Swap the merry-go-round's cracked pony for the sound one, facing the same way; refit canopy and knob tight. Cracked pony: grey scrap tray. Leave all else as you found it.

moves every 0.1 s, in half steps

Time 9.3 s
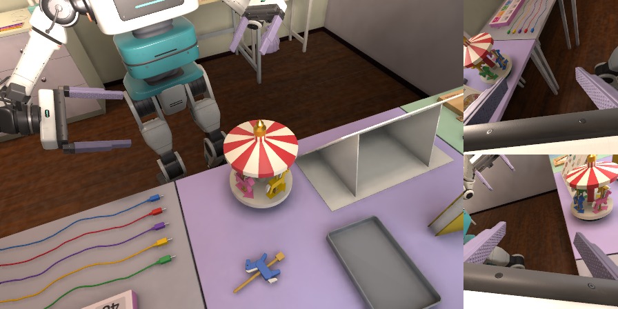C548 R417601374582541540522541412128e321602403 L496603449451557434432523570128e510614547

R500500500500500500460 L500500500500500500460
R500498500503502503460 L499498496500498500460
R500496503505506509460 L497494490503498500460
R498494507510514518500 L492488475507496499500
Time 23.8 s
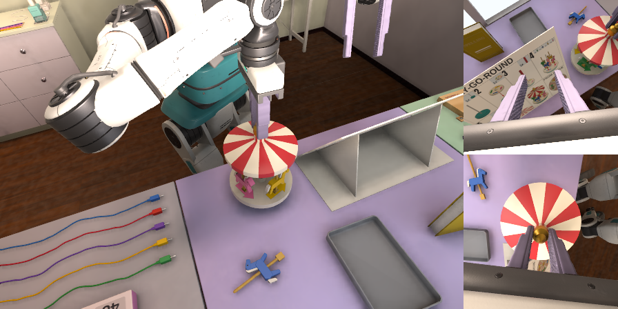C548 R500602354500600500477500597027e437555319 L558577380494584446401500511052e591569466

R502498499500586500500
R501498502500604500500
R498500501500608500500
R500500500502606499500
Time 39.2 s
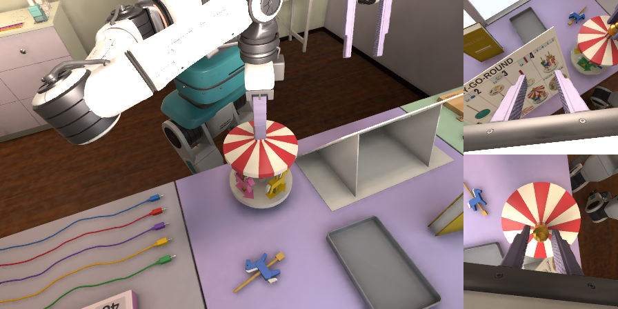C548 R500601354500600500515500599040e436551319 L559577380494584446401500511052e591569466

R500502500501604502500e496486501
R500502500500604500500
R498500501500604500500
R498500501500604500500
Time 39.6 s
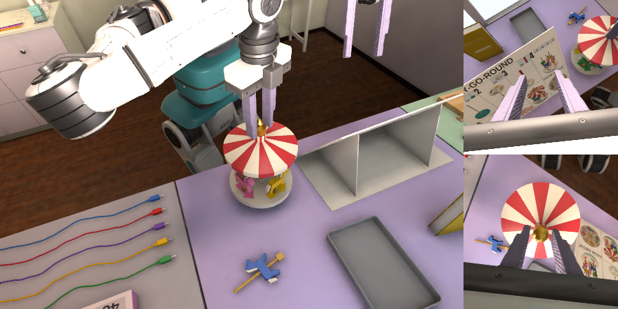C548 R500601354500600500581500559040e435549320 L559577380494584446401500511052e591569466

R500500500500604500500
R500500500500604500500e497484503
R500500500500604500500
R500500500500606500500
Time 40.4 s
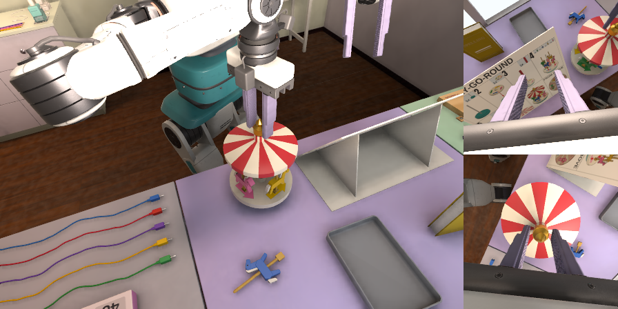C548 R500601354500600500564500423040e434543320 L558577380494584446401500511052e591569466

R501500502500604500500
R500500500500604500500
R500500500500604500500e498484504
R500500500500604500500
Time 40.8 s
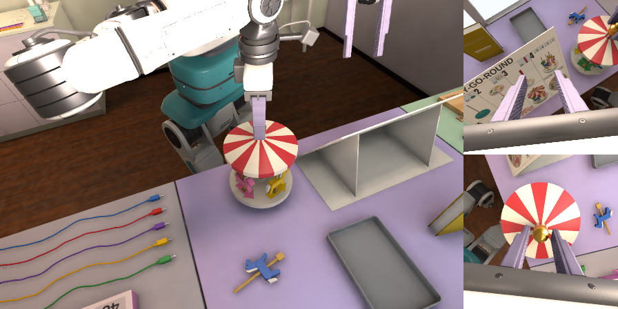C548 R500601354500600500480500402040e433541321 L559577380494584446401500511052e591569466

R500500500500604500500
R500500500500604500500
R500500500500604500500e497482505
R500500500500604500500
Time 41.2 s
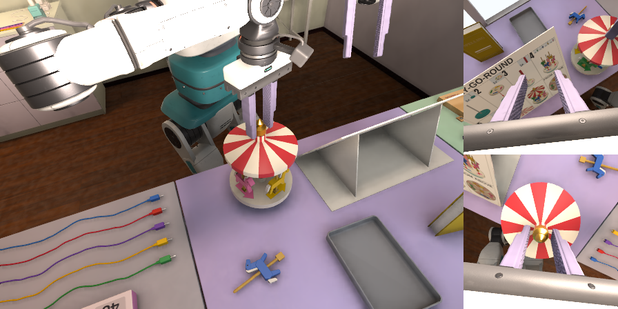C548 R500601354500600500422500438040e432538322 L559577380494584446401500511052e591569466

R500498500500604500500
R500498500500604500500
R500500500500598500500
R500500500500560500500
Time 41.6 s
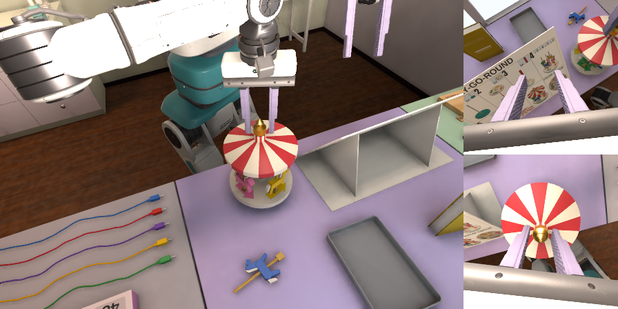C548 R500601354500600500401500516040e432536322 L559577380494584446401500511052e591569466

R500500500500520500500
hold
R500500500500500500460
hold
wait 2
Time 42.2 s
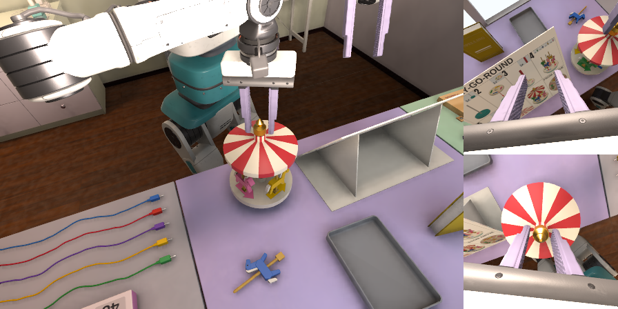C548 R500601354500600500402500520032e432536322 L559577380494584446401500511052e591569466

hold
hold
R500500500500492500500
R500500500500456500500e504498502
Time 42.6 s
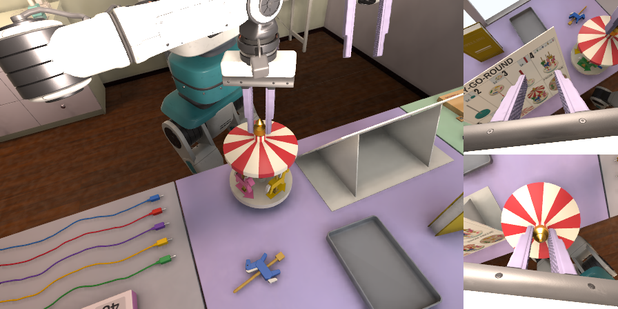C548 R500601354500600500402500517027e432536322 L558577380494584446401500511052e591569466

R500500500500416500500
R500500500500398500500
R500500500500396500500
R500500500500396500500
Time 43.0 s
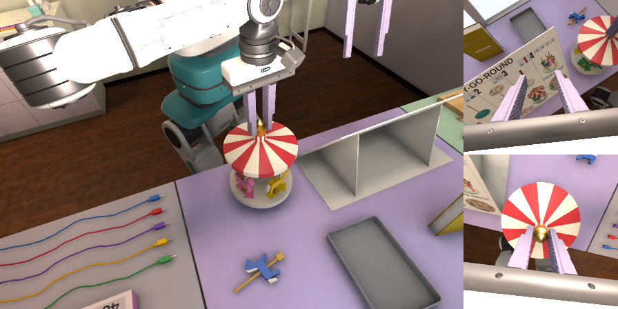C548 R500601354500600500414500449027e432538322 L559577380494584446401500511052e591569466

R500500500500396500500e503510497
R500500500500396500500
R500500500500396500500
R500500500500396500500e503510497
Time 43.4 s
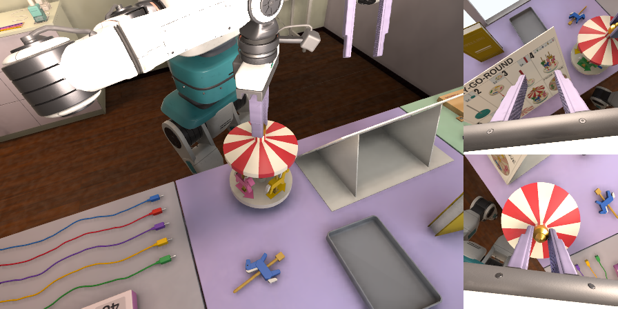C548 R500601354500600500466500406027e433541321 L559577380494584446401500511052e591569466

R500500500500396500500
R500500500500394500500
R500500500500394500500
R500500500500396500500e502508499
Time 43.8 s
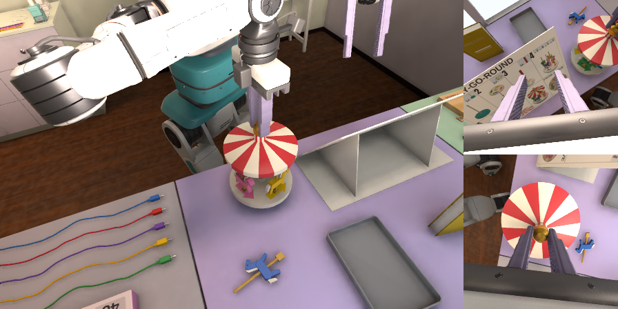C548 R500601354500600500553500415027e434544320 L559577380494584446401500511052e591569466

R500500500500396500500
R500500500500396500500
R500500500500396500500
R500500500500396500500e502506499
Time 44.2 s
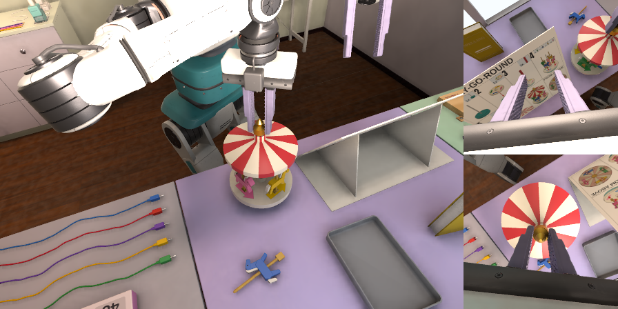C548 R500601354500600500598500478027e434546320 L559577380494584446401500511052e591569466

R500500500500396500500
R500500500500396500500
R500500500500394500500
R500500500500394500500e502508499
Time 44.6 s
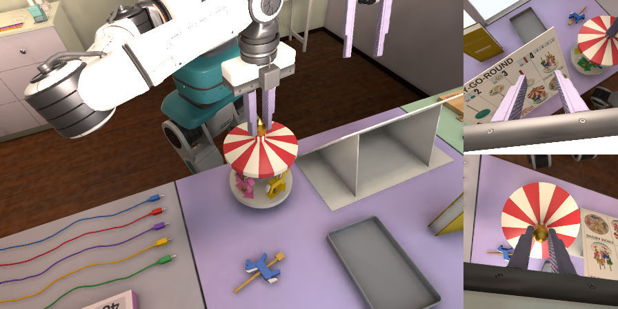C548 R500601354500600500589500546027e435549320 L559577380494584446401500511052e591569466

R500500500500396500500
R500500500500396500500
R500500500500396500500
R500500500500396500500e502508499
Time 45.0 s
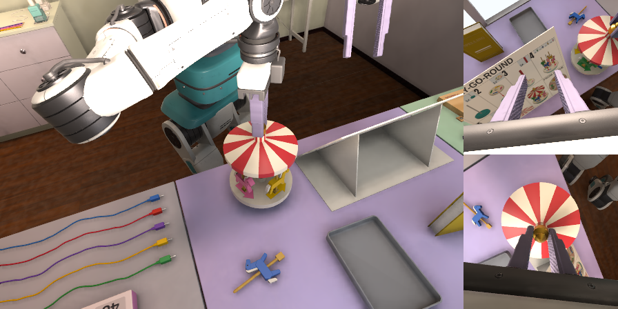C548 R500601354500600500528500596027e436551319 L559577380494584446401500511052e591569466

R500498500500402500500
R500498500500440500500
R500496500500480500500
hold
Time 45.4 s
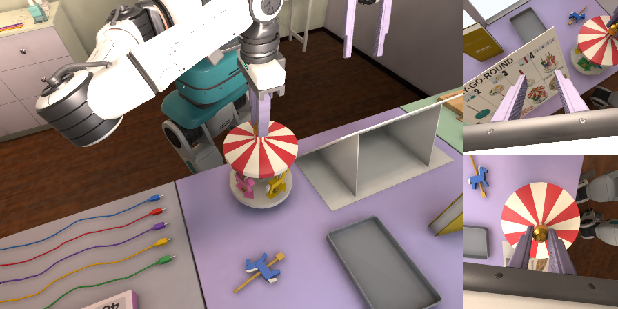C548 R500601354500600500473500596027e436552319 L559577380494584446401500511052e591569466

hold
R500496500500500500513
R500498500500506500500
R500500500500542500500
R500500500500580500500
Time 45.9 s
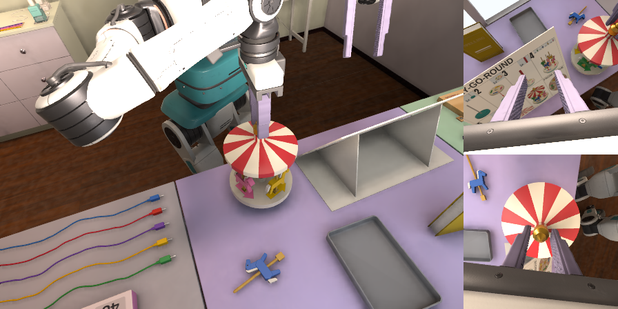C548 R500601354500600500486500599040e436552319 L559577380494584446401500511052e591569466

R500502500500596500500e496488501
R500502500500600500500
R500500500500600500500
R500500500500600500500
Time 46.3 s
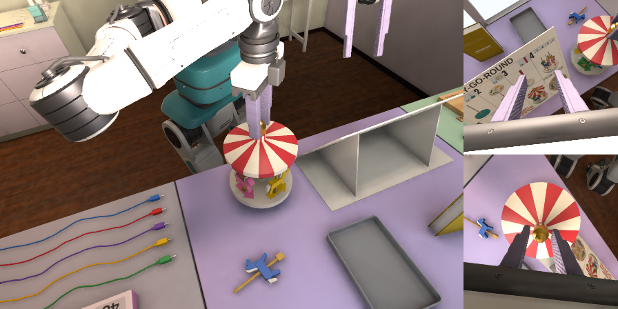C548 R500601354500600500557500582040e436550319 L559577380494584446401500511052e591569466

R500500500500600500500e496488501
R500500500502600499500
R500500500502598499500
R500500500500598500500e497486503
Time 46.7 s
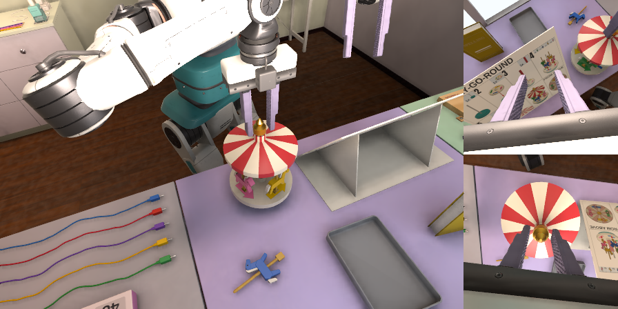C548 R500601354500600500596500529040e435548320 L559577380494584446401500511052e591569466

R500500500500600500500
R500500500500600500500
R500500500500600500500
R500500500500600500500e497484503
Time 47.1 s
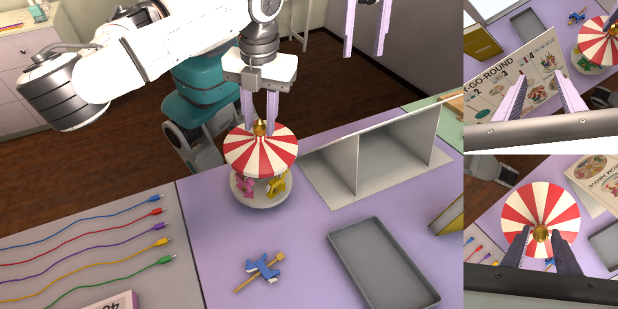C548 R500601354500600500585500447040e434545320 L558577380494584446401500511052e591569466

R500500500500598500500
R500500500500598500500
R500500500500600500500
R501500502500600500500e497486503
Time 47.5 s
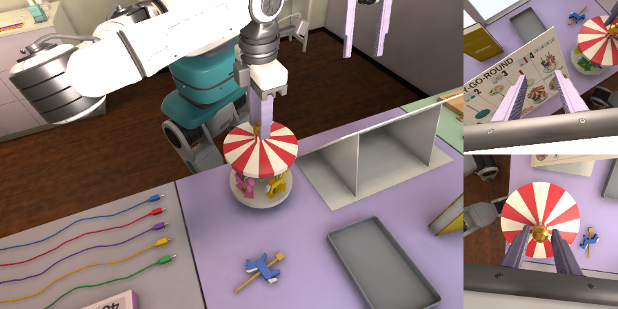C548 R500601354500600500525500403040e434543321 L559577380494584446401500511052e591569466

R501500502500600500500
R500498500499600498500
R500500500500598500500
R500500500500592500460e494486502
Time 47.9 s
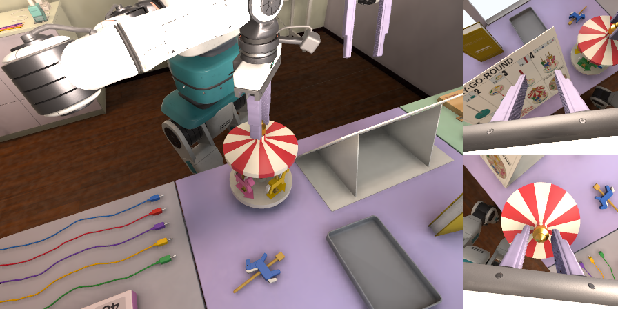C548 R500601354500600500459500409040e433540321 L559577380494584446401500511052e591569466

R500500500500558500500
hold
R500500500500502500500
R500500500
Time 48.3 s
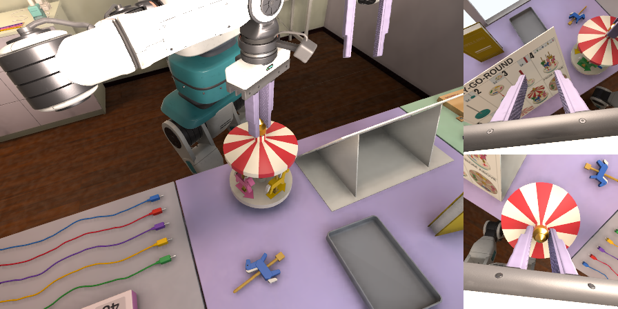C548 R500601354500600500431500428029e433538322 L558577380494584446401500511052e591569466

hold
R500500500500492500500
R500500500500458500500
R500500500500420500500
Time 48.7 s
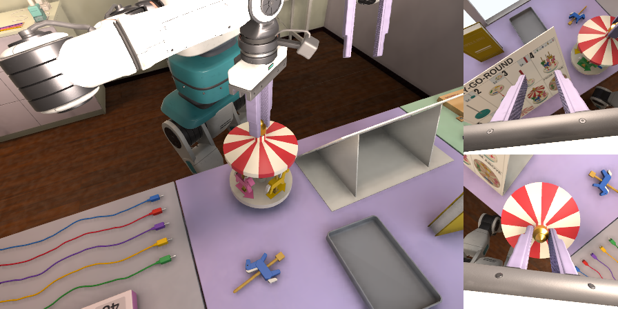C548 R500601354500600500448500414029e433539321 L559577380494584446401500511052e591569466

R500500500500404500500
R500500500500400500500e500510497
R500500500500400500500
R500500500500400500500
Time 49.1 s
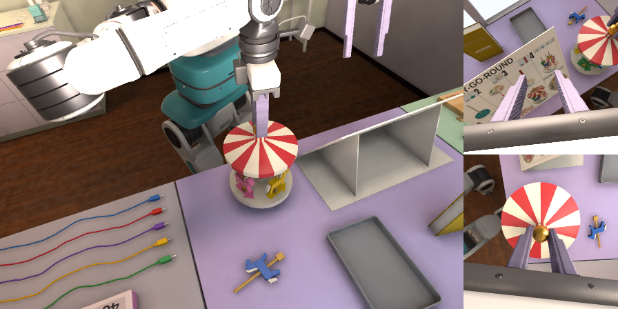C548 R500601354500600500521500402029e433542321 L559577380494584446401500511052e591569466

R500500500500400500500
R500500500500402500500e502506499
R500500500500402500500
R500500500500400500500
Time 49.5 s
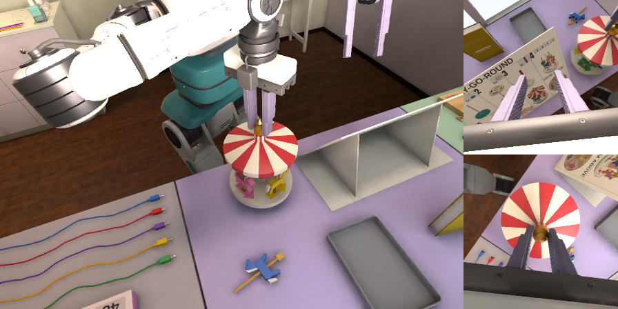C548 R500601354500600500583500444029e434544320 L558577380494584446401500511052e591569466

R500500500500400500500
R500500500500400500500
R500500500500400500500e503506500
R500500500500400500500
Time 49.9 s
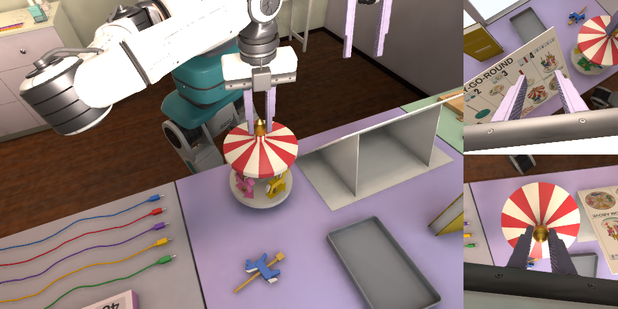C548 R500601354500600500600500507029e434547320 L559577380494584446401500511052e591569466

R500498500500402500500
R500498500500402500500
R500500500498400501500e504504499
R500500500498400501500
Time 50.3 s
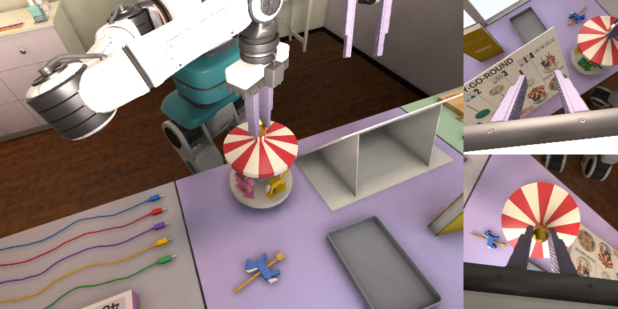C548 R500601354500600500560500580029e435549320 L558577380494584446401500511052e591569466

R500500500500400500500
R500500500500400500500
R500498500500402500500
R500498500500408500500e503502500
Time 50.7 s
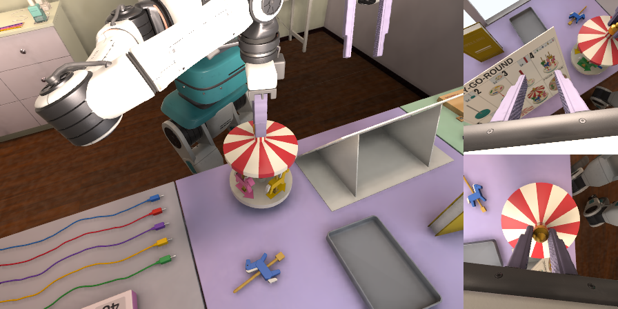C548 R500601354500600500489500599029e436552319 L559577380494584446401500511052e591569466

R500496500500442500500
R500496500
hold
hold
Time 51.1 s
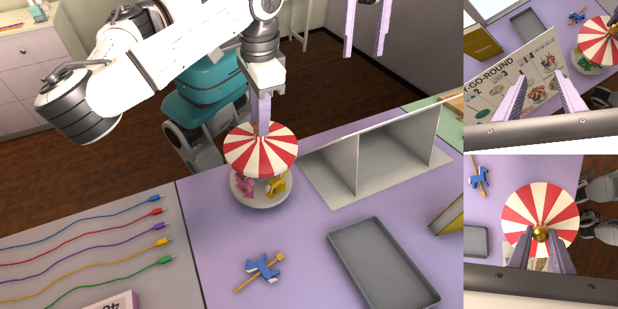C548 R500600354500600500472500596029e436551319 L559577380494584446401500511052e591569466

R500484500
R498470494500504500500
R491468474500524500500
R481476448500548500500
